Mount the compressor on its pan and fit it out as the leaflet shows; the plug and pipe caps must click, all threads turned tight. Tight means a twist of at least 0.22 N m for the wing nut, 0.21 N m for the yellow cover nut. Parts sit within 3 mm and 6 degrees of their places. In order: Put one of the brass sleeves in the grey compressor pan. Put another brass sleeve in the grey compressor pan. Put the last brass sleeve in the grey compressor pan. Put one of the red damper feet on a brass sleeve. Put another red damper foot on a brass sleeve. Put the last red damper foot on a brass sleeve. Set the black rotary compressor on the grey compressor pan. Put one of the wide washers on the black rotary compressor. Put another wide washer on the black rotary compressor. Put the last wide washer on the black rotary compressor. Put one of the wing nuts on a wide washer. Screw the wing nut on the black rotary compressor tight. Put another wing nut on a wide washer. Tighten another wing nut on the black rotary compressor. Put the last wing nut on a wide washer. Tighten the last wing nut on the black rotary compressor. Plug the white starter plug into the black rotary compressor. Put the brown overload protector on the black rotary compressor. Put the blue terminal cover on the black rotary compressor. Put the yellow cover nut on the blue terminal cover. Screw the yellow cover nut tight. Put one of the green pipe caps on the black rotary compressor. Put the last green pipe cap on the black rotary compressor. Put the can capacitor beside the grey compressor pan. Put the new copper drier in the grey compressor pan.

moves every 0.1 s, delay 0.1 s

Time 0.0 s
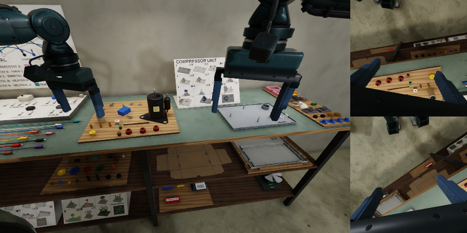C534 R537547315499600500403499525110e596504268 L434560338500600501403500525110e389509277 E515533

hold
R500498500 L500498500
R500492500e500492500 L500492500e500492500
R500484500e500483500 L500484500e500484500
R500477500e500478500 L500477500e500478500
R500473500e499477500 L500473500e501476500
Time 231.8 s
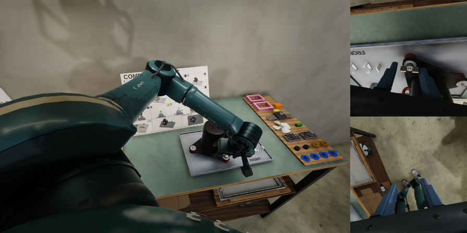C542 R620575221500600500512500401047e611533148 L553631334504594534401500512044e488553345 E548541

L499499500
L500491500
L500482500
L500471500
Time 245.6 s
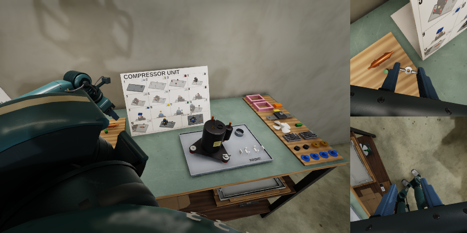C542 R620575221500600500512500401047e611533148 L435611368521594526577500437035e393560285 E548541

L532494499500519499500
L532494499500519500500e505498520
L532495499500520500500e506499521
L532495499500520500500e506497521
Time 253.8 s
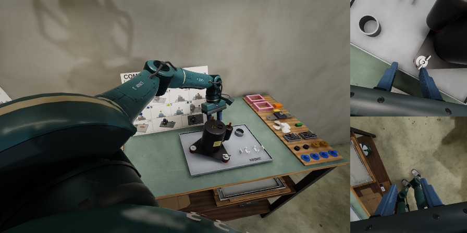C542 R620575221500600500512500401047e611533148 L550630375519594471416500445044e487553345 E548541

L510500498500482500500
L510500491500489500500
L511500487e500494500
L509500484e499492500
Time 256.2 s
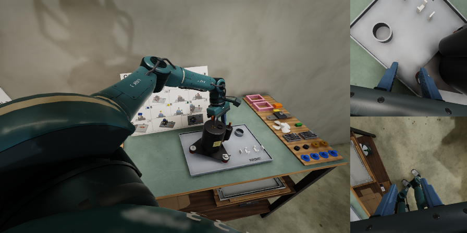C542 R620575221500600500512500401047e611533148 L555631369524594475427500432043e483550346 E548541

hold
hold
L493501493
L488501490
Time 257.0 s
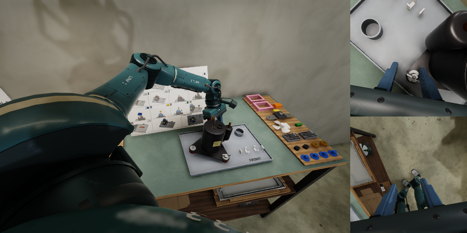C542 R620575221500600500512500401047e611533148 L548631368524594474427500432044e476549348 E548541

L489501516
L497500516
L506500514
L511500513
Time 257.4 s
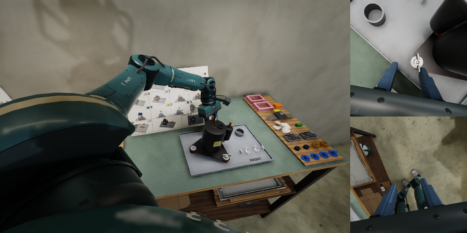C542 R620575221500600500512500401047e611533148 L546631374524594474427500432044e478550347 E548541

L515500508
L517500503
L517500495e514498497
L514500488
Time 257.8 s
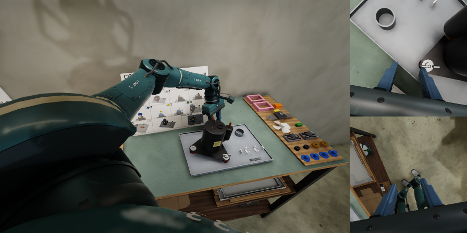C542 R620575221500600500512500401047e611533148 L552631376524594474427500432044e485552346 E548541

L511499485
L509499483
L502500484
L493500486
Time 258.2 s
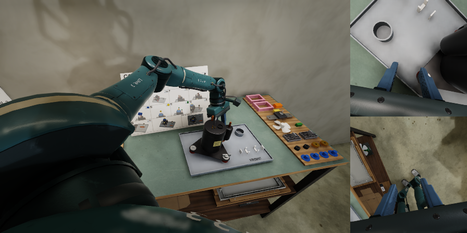C542 R620575221500600500512500401047e611533148 L555631370524594475427500432043e484549346 E548541

L487500489
L484500490
L482501498
L483501507
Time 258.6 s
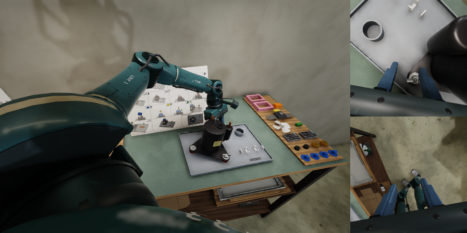C542 R620575221500600500512500401047e611533148 L551630367525594475427501432043e479548347 E548541

L483502511
L486502515
L494501516
L502501515
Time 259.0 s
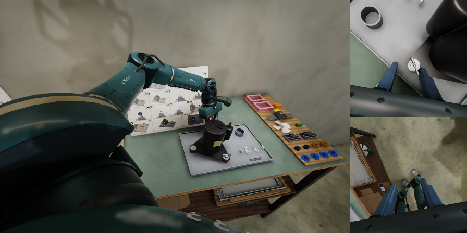C542 R620575221500600500512500401047e611533148 L546631371524594474427500432044e476548348 E548541

L509500514
L513500511
L516500505
L517500497
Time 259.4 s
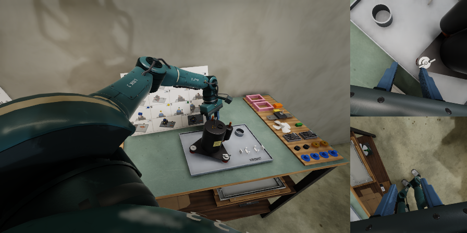C542 R620575221500600500512500401047e611533148 L550631376524594474427500432044e483551346 E548541

L515500491
L513500487
L510500483
L505500482
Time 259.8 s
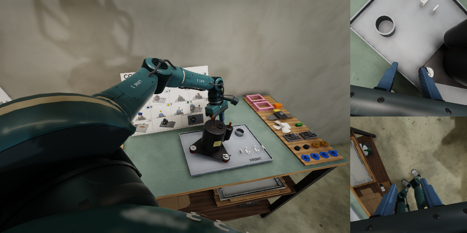C542 R620575221500600500512500401047e611533148 L555631372524594475427500432044e485551346 E548541

L496500485
L490500487
L487500490e484492503
L486500492e489494503
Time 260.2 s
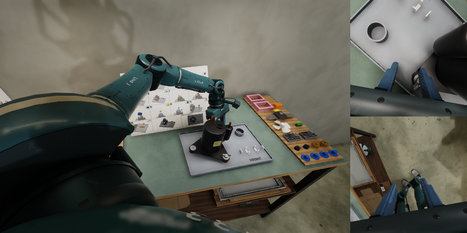C542 R620575221500600500512500401047e611533147 L553631367525594475427501432043e481549347 E548541

L488501498
L490502499
L488502496
L486501493
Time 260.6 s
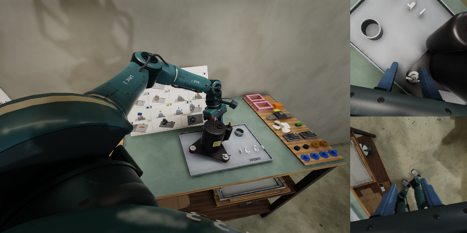C542 R620575221500600500512500401047e611533147 L549631366524593474427500431043e477547347 E548541

L486502497
L489502502
L494501504
hold
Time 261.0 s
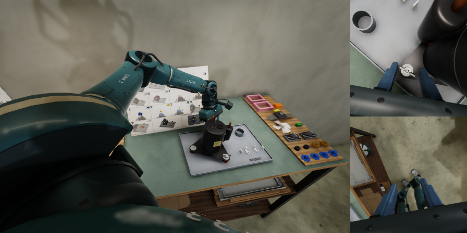C542 R620575221500600500512500401047e611533148 L545631366524594474427500432044e474547348 E548541

hold
hold
L500500500500509500500
L501500500500518500500
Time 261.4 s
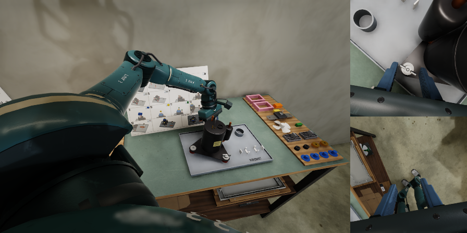C542 R620575221500600500512500401047e611533148 L545631367523594473424500435044e474547348 E548541

L501500499500522500500
L501500499501521500460
L500500500501514500460
L500500500500505500460
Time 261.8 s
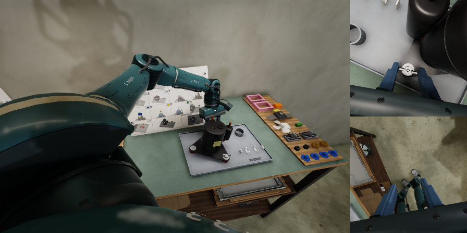C542 R620575221500600500512500401047e611533148 L546631366515594469409501457036e479549347 E548541

hold
L499500500500501500500
L499500500500508500500
L499500500500515500500
L499500500500518500500
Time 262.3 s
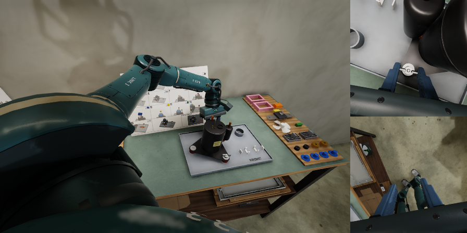C542 R620575221500600500512500401047e611533148 L545631366512594468406501466035e482550347 E548541

L499500500500519500500
L499500500500519500500
L499500500500519500500
L499500500500519500500
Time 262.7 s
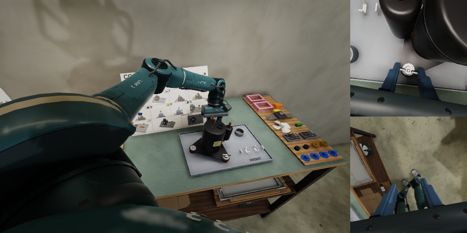C542 R620575221500600500512500401047e611533148 L545631366503594466400501493035e487552345 E548541

L499500500500519500500
L499500500500519500500
L499500501500519500500
L499500501500519500500
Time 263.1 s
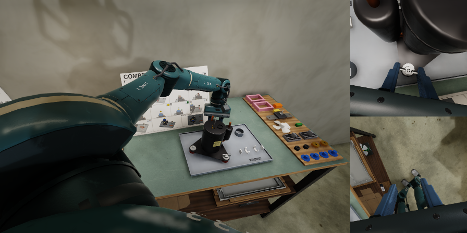C542 R620575221500600500512500401047e611533148 L545631366494594466402501519035e493553343 E548541

L499500501500519500500
L499500501500520500500
L499500501500520500500
L499500500500520500500e511498496
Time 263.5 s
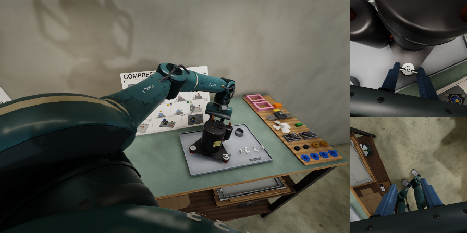C542 R620575221500600500512500401047e611533148 L545631367486594468409501542035e496554342 E548541

L499500500500519500500
L499500500500513500500
hold
hold
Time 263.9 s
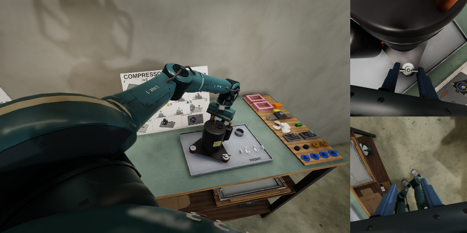C542 R620575221500600500512500401047e611533148 L545631367479594472422501562035e500553341 E548541

L499500500500500500510
hold
hold
hold
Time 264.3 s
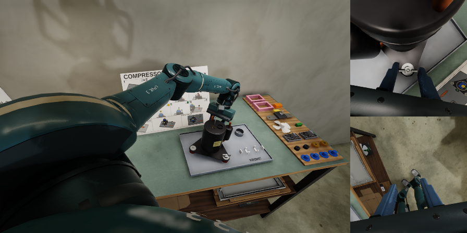C542 R620575221500600500512500401047e611533148 L545631367479594472422501562043e500553341 E548541

L501498500
L501491500
L500481500
L500469501
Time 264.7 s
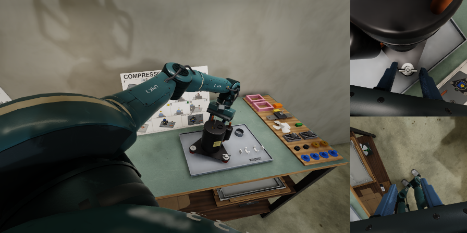C542 R620575221500600500512500401047e611533148 L545629366479594472422501562045e498551341 E548541

L500461500
L500454500
L500452500
L500456501
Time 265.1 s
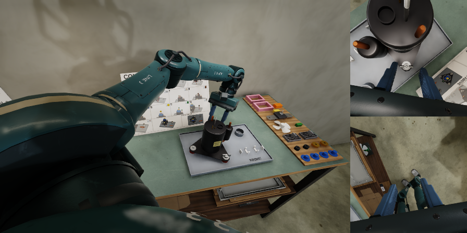C542 R620575221500600500512500401047e611533148 L545612367479594473422501562045e494541344 E548541

L500464500e498478499
L499473500e498483499
L500481500
L500491500
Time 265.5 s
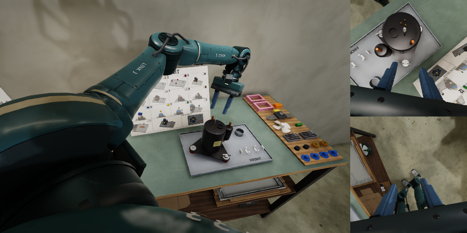C542 R620575221500600500512500401047e611533148 L545597367480594472422501562045e493534343 E548541

L500497500
hold
hold
B500500501
B502498507
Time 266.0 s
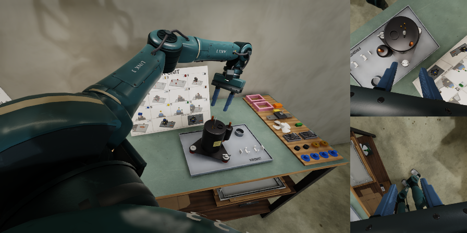C542 R620575221500600500512500401047e611533148 L545596367479594472422501562045e493534343 E548541

B504495519
B507492534
B511490548
B514487559
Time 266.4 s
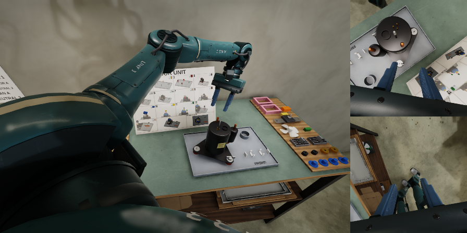C542 R620575221500600500512500401047e611533148 L545596367479594472422501562045e493534344 E548541

B515485567
B516484573
B517484576
B518483576
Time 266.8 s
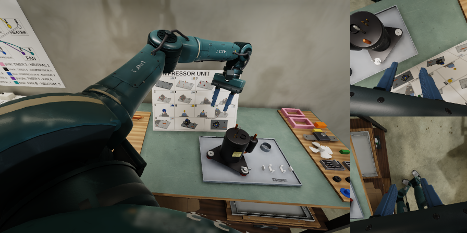C542 R620575221500600500512500401047e611533148 L545596367479594472422501562045e493534344 E548541

B517484574
B515485568
B513487559
B511489548
